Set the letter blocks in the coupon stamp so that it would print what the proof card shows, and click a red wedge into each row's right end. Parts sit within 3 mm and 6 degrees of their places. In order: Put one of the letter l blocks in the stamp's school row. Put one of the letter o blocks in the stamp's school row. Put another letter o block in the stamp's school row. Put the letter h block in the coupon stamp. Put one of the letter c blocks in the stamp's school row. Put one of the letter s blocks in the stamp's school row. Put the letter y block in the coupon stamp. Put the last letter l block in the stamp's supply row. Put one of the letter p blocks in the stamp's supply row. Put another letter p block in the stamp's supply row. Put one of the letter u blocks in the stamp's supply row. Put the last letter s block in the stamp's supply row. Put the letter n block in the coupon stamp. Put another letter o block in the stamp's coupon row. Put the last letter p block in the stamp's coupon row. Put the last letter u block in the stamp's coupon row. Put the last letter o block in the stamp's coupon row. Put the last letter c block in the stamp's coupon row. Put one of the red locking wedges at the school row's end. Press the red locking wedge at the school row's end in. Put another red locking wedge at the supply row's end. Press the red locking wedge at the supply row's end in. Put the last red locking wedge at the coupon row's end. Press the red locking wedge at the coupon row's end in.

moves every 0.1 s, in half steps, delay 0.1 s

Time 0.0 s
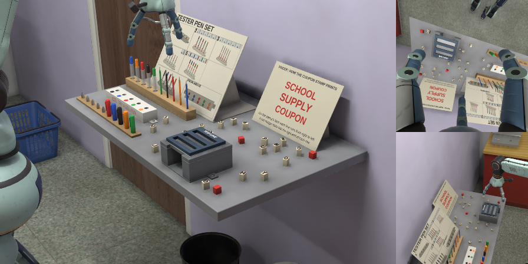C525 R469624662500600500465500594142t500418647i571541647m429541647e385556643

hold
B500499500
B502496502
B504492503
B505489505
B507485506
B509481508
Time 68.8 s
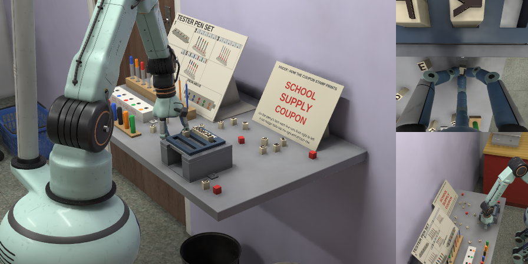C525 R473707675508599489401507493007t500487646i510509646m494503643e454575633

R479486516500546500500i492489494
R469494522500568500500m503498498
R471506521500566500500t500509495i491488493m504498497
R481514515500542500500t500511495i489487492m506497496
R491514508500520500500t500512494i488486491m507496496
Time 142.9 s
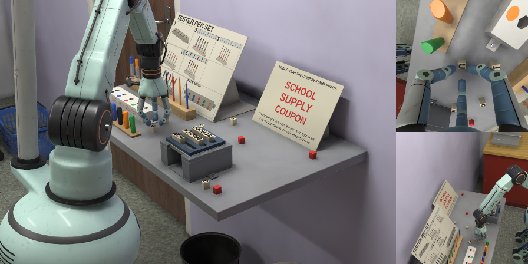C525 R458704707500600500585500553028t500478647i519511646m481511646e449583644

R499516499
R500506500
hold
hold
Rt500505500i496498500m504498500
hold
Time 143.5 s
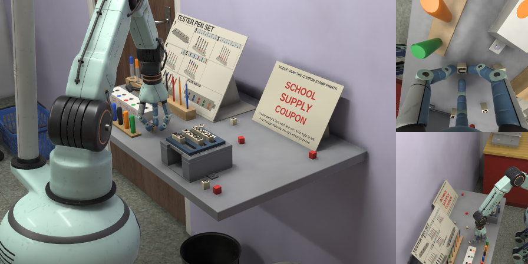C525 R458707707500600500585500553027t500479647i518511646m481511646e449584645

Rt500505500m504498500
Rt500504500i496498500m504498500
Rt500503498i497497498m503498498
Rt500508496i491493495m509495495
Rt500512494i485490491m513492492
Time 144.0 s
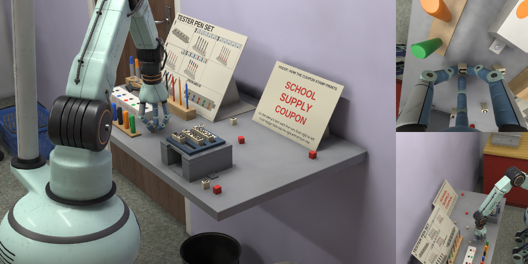C525 R458707707500600500585500553016t500484646i515510646m488507645e449584645

Rt500512494
R500496497t500512495i487488492m508496496
R502476496500502500500t500512494i488487492m505498497
R505454488501504499500t500508496i494489495m501500500
R518438457501508499500
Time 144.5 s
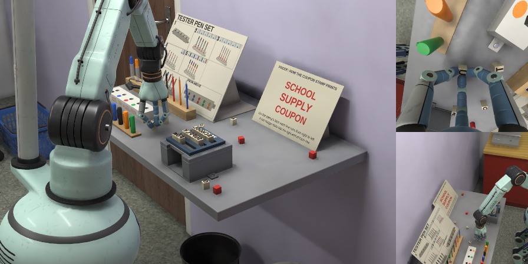C525 R459702706500600501586499551009t500485646i512511645m494503641e448581642

R530434425503512500500i494488495m501500500
R536440408504516499500t500509496i492488495m502500499
R542448400504520499500t500510495i491487493m504499498
R542458397503522497500t500512495i489486492m505498497
R544462396503524497500t500512494i488486491m506497497
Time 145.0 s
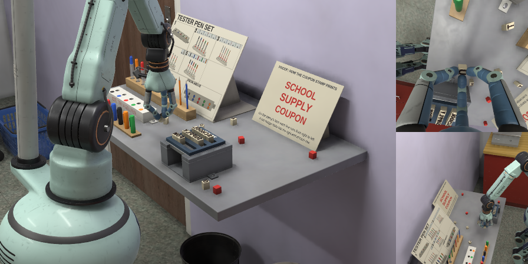C525 R468687681502600505593496537009t500484646i513510646m495503641e449564618

R544466396503522497500m505498497
R545468395503522497500i488485491
R545470395503522497500
R544474396503520497500
R539488403501516499500
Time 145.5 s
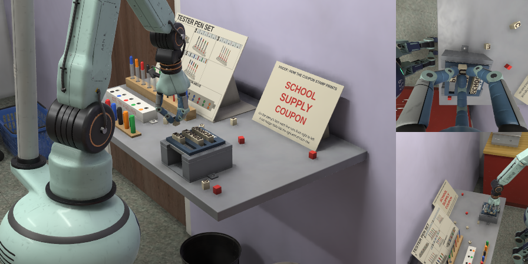C525 R480678653505599509598493517009t500485646i513510646m495503641e445554595

R531504418500512497500i489484491
R518522451
R505532482499504499500
R501522499
hold
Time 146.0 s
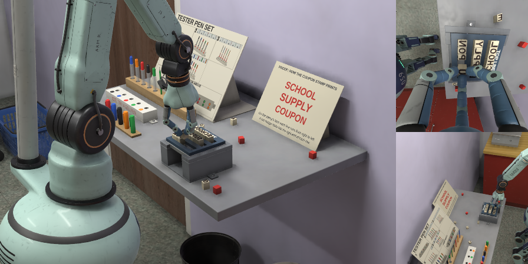C525 R484683642507599510599492511009t500484646i514509646m495503641e445554592

R500500500
Rm503499498
hold
hold
R499504499501500501500
R497508500504500502500
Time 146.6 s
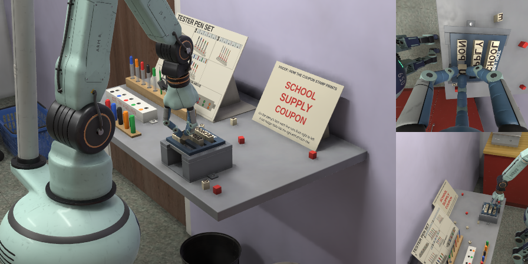C525 R484683642507599510599492511009t500484646i514509646m495503641e445554592

R499510501506500500500
R499510501506500500500
R500510500507502502500
R500510500i489484491m502499499
R500512500
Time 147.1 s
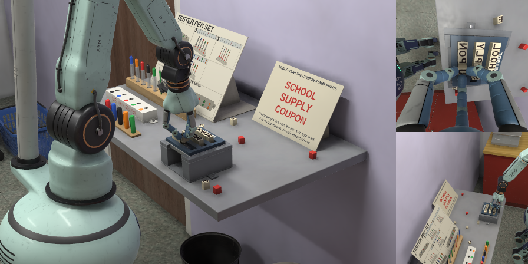C525 R484685642506599515599493509009t500484646i514509646m495503641e446554593

R499508501
R496504498
R496504501497500503500
R498506504495500507500
R501508504494500508500
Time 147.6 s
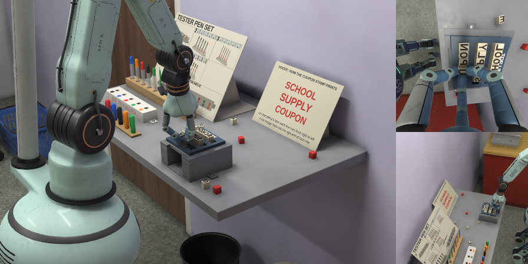C525 R483687642505599514599494509009t500484646i514509646m495503641e448555595

R501510504494500508500
R501508504497500505500
hold
hold
Rt500508497i491491495m501500500
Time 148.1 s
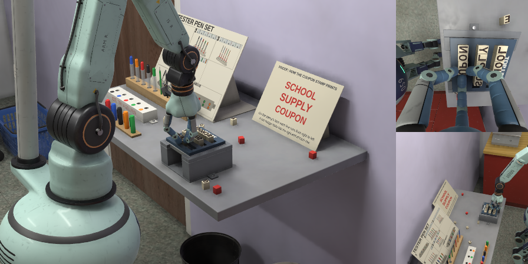C525 R483689643500599510600499509009t500484646i514509646m495503641e450556598

Rt500502499i498497499
Rt500498500i501501500m499501500
Rt500496500i503501500m497502500
Rt500496500i504501500m496502500
hold
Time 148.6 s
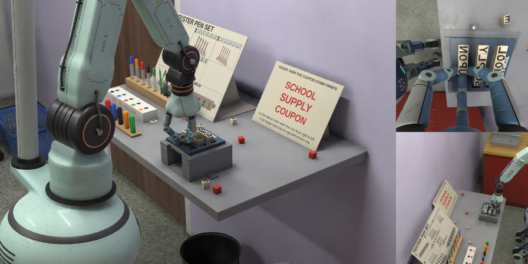C525 R483689643500599511600499510014t500481646i515510645m494504641e450556598

Ri504502501
Ri504502501
R500494500499502501500i505502501
R500474500497512500500
R501458499496530498500
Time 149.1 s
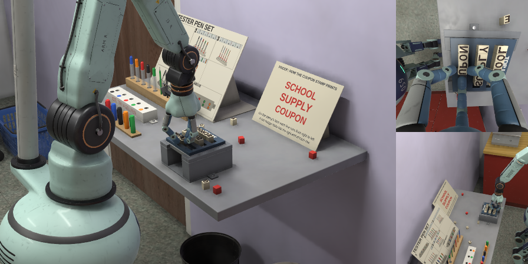C525 R483688643500599510600500508019t500479646i518511646m491505642e449555596

R506458486492560497500i500500501m495503503
R514468474486584496500t500499500m493504503
R519482467483596499500m492504503
R522494464484598501500m494503502
R522498464484598503500m496502502
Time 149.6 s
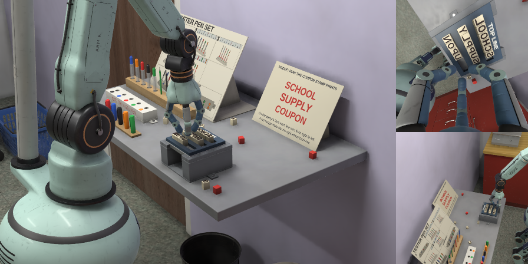C525 R486679637504600498583496444025t500478646i519511647m484509645e445554592

R519500464487598506500
R520500466488598508500
R520502469488596511500
R520504469491596514500
R519506467494596514500
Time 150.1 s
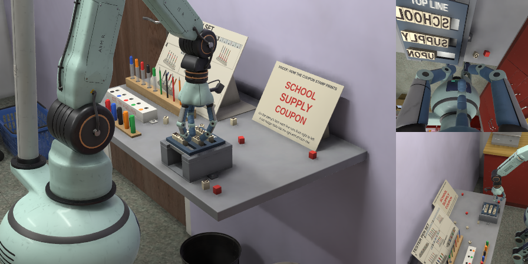C525 R491679627488599489507490401027t500478646i519511647m481511646e453556595

R517510466496596514500
R519514467499596514500
R516522470502596514500
R513530475504596513500
R507538483505594512500
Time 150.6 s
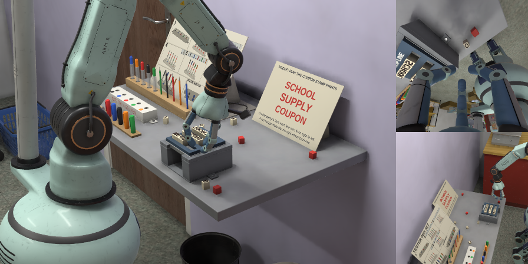C525 R495684619472596509427485433027t500478646i519511647m481511646e461558592

R502544490509590510500
R500548494510586508500
R500548497508574506500
R499542499505546503500
R499534499503524500500
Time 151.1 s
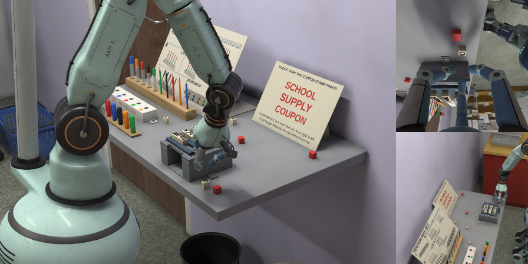C525 R496696617481592535402479501027t500478646i519511647m481511646e470562589

R499516499501510499500
hold
hold
hold
R500518503
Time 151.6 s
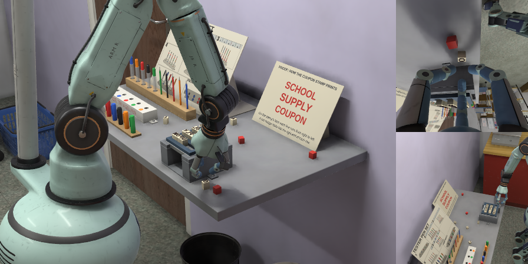C525 R496699617484591538402479508027t500478646i519511647m481511646e471563589

R500534503
R501534501
R500528500
R499514499
R499504499
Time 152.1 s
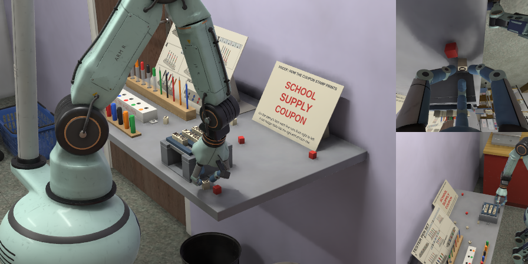C525 R496706618483591537403479508027t500478646i519511647m481511646e478567591

R500500500
hold
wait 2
Rt500504500i496497500m504498500
hold
Rt500504500i495497500
